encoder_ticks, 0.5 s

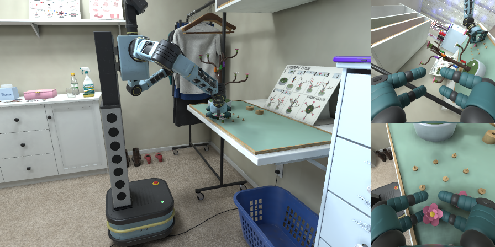R joints 73 82 -107 98 140 -38 0, 443 -310 840, 30 65 -70, 91 -41 0, 14, tips 19 -15 109, 19 16 109, -19 15 109, -19 -16 109. L joints -9 17 24 121 115 -74 -39, 422 200 1091, 42 -89 18, -32 -33 -89, 20, tips 19 18 109, 19 -18 109, -19 -19 109, -19 19 109. Torso joints 705. Base. Camera -69 -1425 1168, 27 92 -29, 96 -29 -3
2878,2983,829,3159,3646,1618,2053,14,19,-15,109,19,16,109,-19,15,109,-19,-16,109,1946,2244,2322,3424,3358,1211,1607,20,19,18,109,19,-18,109,-19,-19,109,-19,19,109,705,0,0,2048

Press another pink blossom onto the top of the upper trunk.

2878,2984,829,3160,3646,1618,2053,0,19,-6,110,19,7,109,-19,13,109,-19,-15,109,1946,2244,2322,3424,3358,1211,1607,21,19,19,109,19,-18,109,-19,-19,109,-19,19,110,705,0,0,2048
